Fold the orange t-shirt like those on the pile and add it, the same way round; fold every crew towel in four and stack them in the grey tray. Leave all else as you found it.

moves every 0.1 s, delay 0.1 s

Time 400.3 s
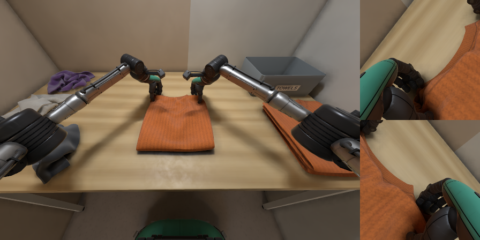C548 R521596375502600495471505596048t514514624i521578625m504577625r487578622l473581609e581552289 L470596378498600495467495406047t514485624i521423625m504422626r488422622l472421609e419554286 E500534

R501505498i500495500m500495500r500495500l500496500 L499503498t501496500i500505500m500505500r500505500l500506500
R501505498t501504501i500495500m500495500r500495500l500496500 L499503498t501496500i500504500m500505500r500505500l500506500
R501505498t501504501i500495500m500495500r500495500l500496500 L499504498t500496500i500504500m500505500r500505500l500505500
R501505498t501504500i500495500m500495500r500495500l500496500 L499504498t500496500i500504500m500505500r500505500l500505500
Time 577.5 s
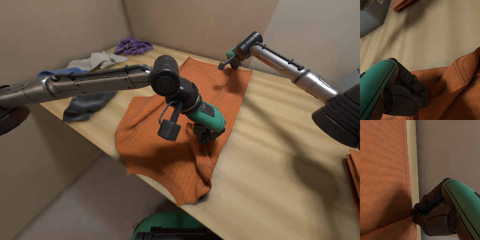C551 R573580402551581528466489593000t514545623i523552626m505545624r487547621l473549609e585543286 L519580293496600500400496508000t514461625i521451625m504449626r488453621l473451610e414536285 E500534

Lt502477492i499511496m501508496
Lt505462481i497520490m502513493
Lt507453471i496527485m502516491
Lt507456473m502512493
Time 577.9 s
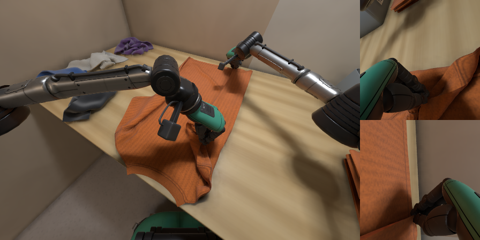C551 R573580402551581528466489593000t514545623i523552626m505545624r487547621l473549609e585543286 L519580293496600500400496508000t514454625i523450626m503453625r488453621l473451610e414536285 E500534

Lt508462475i495525486
Lt507464476
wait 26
L500499500i495523488
L500497500t505473483i496519490m501506495r499496501l499496500
L500493499500500499500t502500497i498501498m500487502r499488501l497486501e498494500
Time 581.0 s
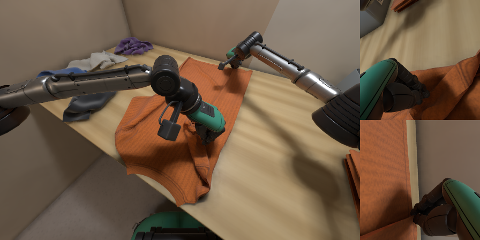C551 R573580402551581528466489593000t514545623i523552626m505545624r487547621l473549609e585543286 L518580293496600500400496508000t514447622i523450625m504454625r488453621l473451610e414536285 E500534

L500490499500500498500t501523502i499482500m499476501r499477502l499479501
L500487499500500498500t501529503i499482500m500475501r499476501l500480500
L500485499500500498500t501530505i500482501m500479502r501485499
L500484498500500498500t500519501i499489500m500491500r501493498l502492499
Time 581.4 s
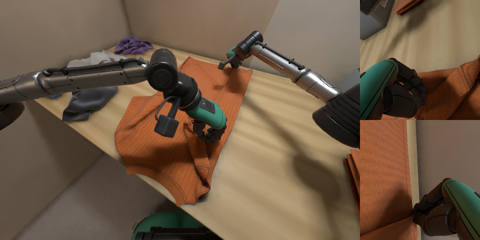C552 R573580402551581528466489593000t514545623i523552626m505545624r487547621l473549609e585543286 L519577292498600500400498508000t515454621i522441625m504440625r486436623l471434611e413534284 E500534

L499485497500500497500r501498499
L499487496500500497500l501497499
L499489495500500497500
L500491493
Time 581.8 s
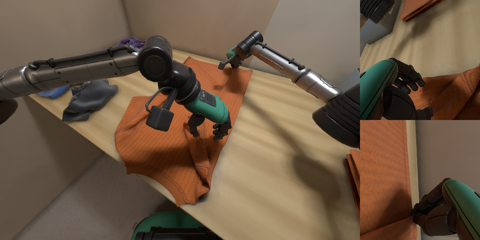C552 R573580402551581528466489593000t514545623i523552626m505545624r487547621l473549609e585543286 L518570291502600500400502508039t515480624i521426626m504426626r487425622l473424609e411533284 E500534

L499493490
L499494486
L498495483
L497496481
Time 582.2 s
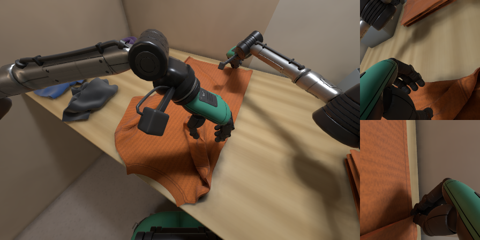C552 R573580402551581528466489593000t514545623i523552626m505545624r487547621l473549609e585543286 L518567287504600500400504508039t515480624i521426625m504425626r487425622l473423609e410532283 E500534

L497497482
L498499484e496495498
L498501487
L498505490
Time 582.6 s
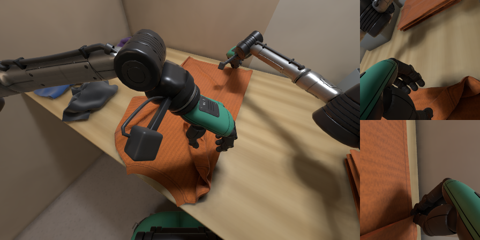C552 R573580402551581528466489593000t514545623i523552626m505545624r487547621l473549609e585543286 L517566280504600500400504508039t515480624i521426625m504425626r487425622l473423609e408530282 E500534

L498509492
L499510494
L499509496
L500507498
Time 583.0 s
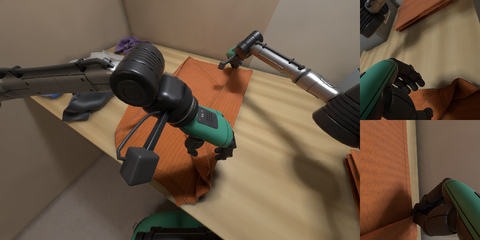C552 R573580402551581528466489593000t514545623i523552626m505545624r487547621l473549609e585543286 L516569277504600500400503508039t515480624i521426625m504425626r487425622l473423609e407531281 E500534

L500505499
L500502499
hold
hold
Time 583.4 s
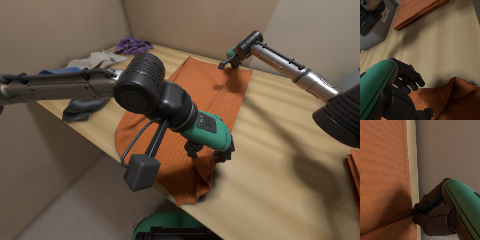C552 R573580402551581528466489593000t514545623i523552626m505545624r487547621l473549609e585543286 L516571276504600500400504508039t515480624i521426625m504425626r487425622l473423609e407532281 E500534

hold
L501501498500499502500
L501502497500498504500
L502505495500498505500
L503507495500497506500
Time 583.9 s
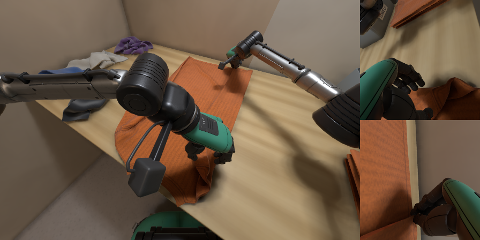C552 R573580402551581528466489593000t514545623i523552626m505545624r487547621l473549609e585543286 L517572276500600500400500506039t515480624i521426625m504425626r487425622l473423609e408531282 E500534

L503511495500497507500
L502512496501498506500
L501512497
L500510498
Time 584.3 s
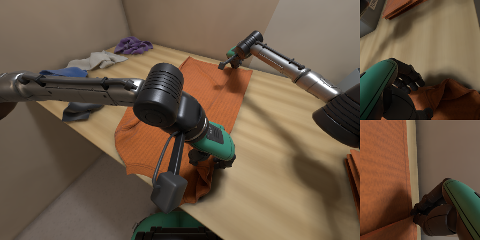C552 R573580402551581528466489593000t514545623i523552626m505545624r487547621l473549609e585543286 L517576274492600500400492503039t515480624i521426625m504425626r487425622l473423609e413530285 E500534

L500506499
hold
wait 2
L499500500t500495500i500505500m500506500r500505500l500506500
hold
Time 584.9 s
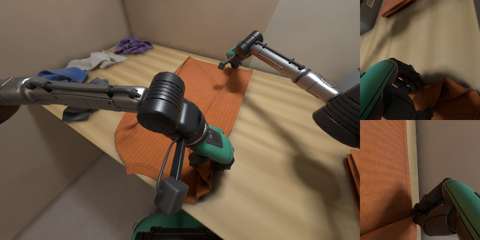C552 R573580402551581528466489593000t514545623i523552626m505545624r487547621l473549609e585543286 L517579274491600501400491503039t515480624i521426625m504425626r487425622l473423609e414531285 E500534

L498500500i500505500m500506500r500505500l500505500
Lt500496501i500506500m500506500r500505500l500505500
L498499500t500497500m500506500r500505500l500505500
L498499499t500496500i500506500m500506500r500505500l500505500
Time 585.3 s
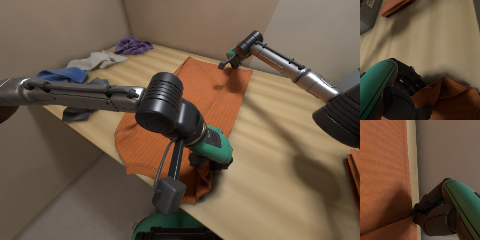C552 R573580402551581528466489593000t514545623i523552626m505545624r487547621l473549609e585543286 L517579274491600501400491503027t515475624i521432626m504433626r487431622l473430609e413531284 E500534

L498500499t500495500i500506500m500506500r500505500l500505500
L498500500i500506500m500506500r500505500l500505500
Lt500495500i500506500m500506500r500505500l500505500
L498500500t500495500i500506500m500506500r500505500l500505500
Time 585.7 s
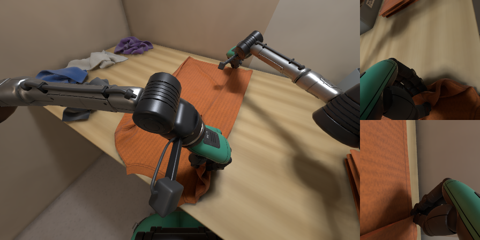C552 R573580402551581528466489593000t514545623i523552626m505545624r487547621l473549609e585543286 L516579274492600501400491503015t515470625i521440626m504440626r487438622l473436609e412532284 E500534

Lt500495500i500506500m500507500r500505500l500505500
L498500500t500495500i500506500m500507499r500505500l500505500
L498499500t500494500i500507499m500507499r500506500l500505500
L498499500t500494499i500507498m500505499r500506500l500505500
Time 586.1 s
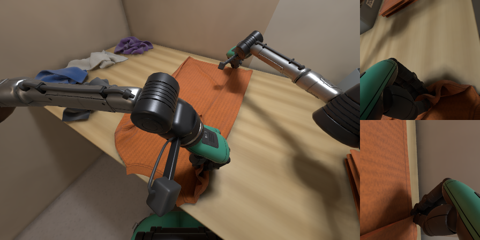C552 R573580402551581528466489593000t514545623i523552626m505545624r487547621l473549609e585543286 L515579274492600501400491503002t515465625i521447626m504448626r487444622l472443609e411532284 E500534

Lt499493499r500506500l500505500
Lt499494499i500502499m501501499r500505500l500505500
Lt501481493i498510496m501505497
Lt504466483i497520491m502510494
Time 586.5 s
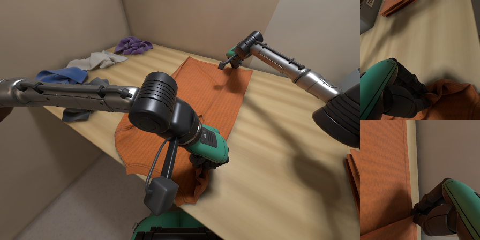C552 R573580402551581528466489593000t514545623i523552626m505545624r487547621l473549609e585543286 L515579274492600501400491503000t515463625i522449626m503451626r487451622l472449609e411532283 E500534

Lt506456473i497527486m502514492
hold
Lm499515492
hold
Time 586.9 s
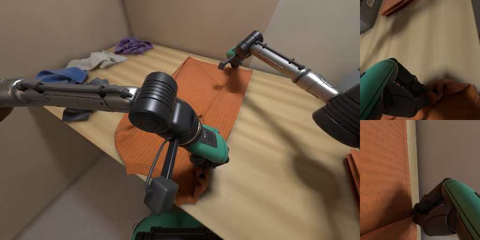C552 R573580402551581528466489593000t514545623i523552626m505545624r487547621l473549609e585543286 L515579274491600501400491503000t516459624i521449626m503452625r487453622l472451609e411532283 E500534

hold
hold
hold
hold
hold
Li497528485
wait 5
L499498499500500499500
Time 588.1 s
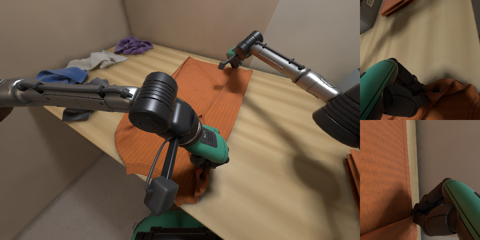C552 R573580402551581528466489593000t514545623i523552626m505545624r487547621l473549609e585543286 L515579274491600501400491503000t516457623i521449626m503453625r487453622l472451609e411532283 E500534

L498497499499501497500e494498496
L497494499499503495500
L495492499499504493500
L493491498500505490500
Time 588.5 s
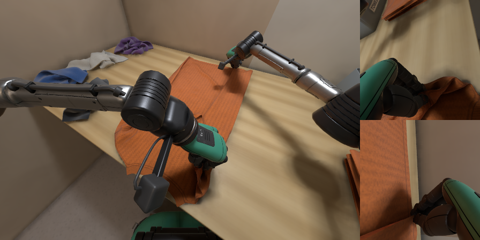C552 R573580402551581528466489593000t514545623i523552626m505545624r487547621l473549609e585543286 L514577274496600500400496506000t516457623i521449626m503453625r487453622l472451609e409531282 E500534

L492492498499506489500
L490496499499507488500
L490499500498507488500
L489502500498507489500
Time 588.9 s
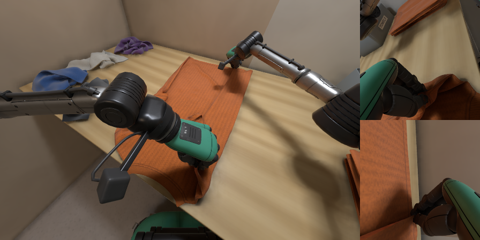C552 R573580402551581528466489593000t514545623i523552626m505545624r487547621l473549609e585543286 L511575273512599499402512514000t516457623i521449626m503453625r487453622l472451609e400536276 E500534

L488502500498507489500
L488504500497507489500
L489506500497507489500
L491508501497506490500
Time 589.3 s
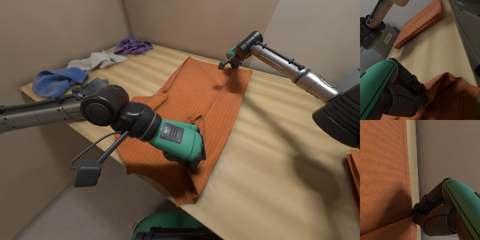C552 R573580402551581528466489593000t514545623i523552626m505545624r487547621l473549609e585543286 L508575273526596494406527522000t516457623i521449626m503453625r487453622l472451609e391542267 E500534

L493508502497505491500
L495507501498503494500
L497505500499502496500
hold
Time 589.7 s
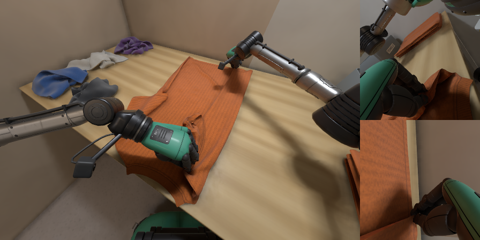C552 R573580402551581528466489593000t514545623i523552626m505545624r487547621l473549609e585543286 L505578273538592489412540527000t516457623i521449626m503453625r487453622l472451609e388547261 E500534

hold
hold
R499500500t506533480i496476488m500494496r500503501l499502500 L499500500t505465479i497523488m502509494r500498500l499498501
R498500501t503513493i498496498m499510502r499513502l498511501 L497501501t501486493i499504498m501494499r500492500l498492501
R498500502t501485501i499514500m499520502r499522501l498524501 L495502502t499513501i501485500m500483501r499481501l499481501
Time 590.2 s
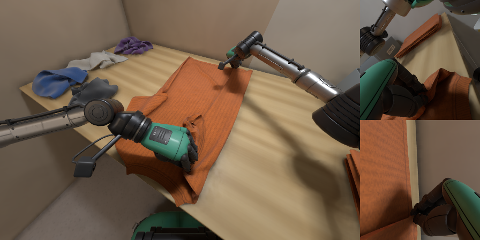C552 R572580402551581528466489593000t514545623i523552626m505545624r487547621l473549609e585543286 L505579273539591488413540527000t516457623i521449626m503453625r487452622l472450609e388548260 E500534

R497500503t501472502i499520500m500526501r500521500l500521500 L493502502t499525502i499479500m500477502r499477500l500478500
R496500504t501469503i498521499m500518501r501512499 L492501502t499529501i499479499m502477500r501485500l501485499
R496499504t500483501i499513499m500512500r501509499l502508499 L492501502t500517500i499487499m501486499r501490499l501492499
R495499504t500496500i500504499 L492501503t500504499i500496499m501494499l501495499
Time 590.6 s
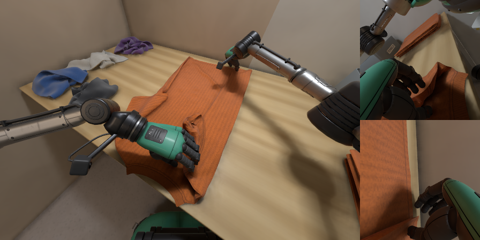C552 R571580403551581528466489593032t515523625i521571626m504569625r487570622l471572610e583543287 L502580274539591488413541527032t515477625i521429626m503431626r487430622l471429610e386548258 E500534

R495499505 L491500504t500499500i500501500
R495498505i500499500r500501500 L490499504m500501500
R495497505t500501500i500499500 L490498503r500499500l500499500
R495495505 L490497504
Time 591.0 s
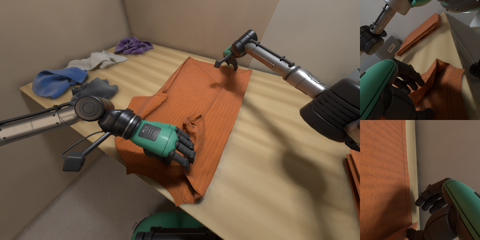C552 R569580406551581528466489593041t515519625i521575625m504575626r487575622l473577610e579542289 L498580275539591488413541527040t515481624i521426626m504425625r487426622l472424609e384547255 E500534

R495494505 L490494504
R496490504 L490490504
R496487502 L491486504e497490497
R496482496 L495480507501500504500
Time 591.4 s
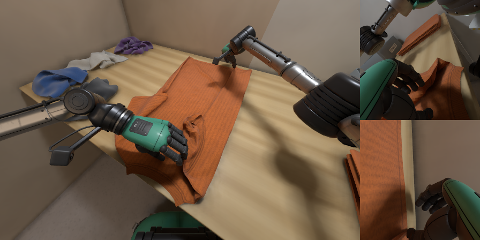C552 R567577407551581528466489593040t515519625i521574625m504575626r487575622l473577610e575540290 L494577277539591488413541527040t515481624i521426626m504426625r487425622l472423609e383546253 E500534

R495478490 L500475512502500508500
R494476484e522493494 L507472518503498510500
R492476479e524492492 L511471522503496511500
R491478475 L513473525503494511500
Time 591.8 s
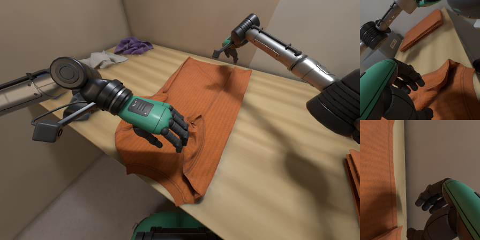C552 R565568403551581529466488593040t515519625i521574625m504575626r487575622l473577610e580538289 L494567283529595491408530527040t515481624i521426626m504426625r487425622l472423609e385541258 E500534

R490479474 L514477524503494511500
R494488482 L509487515502496507500
R498495493 L504494506
L500499501501499500500
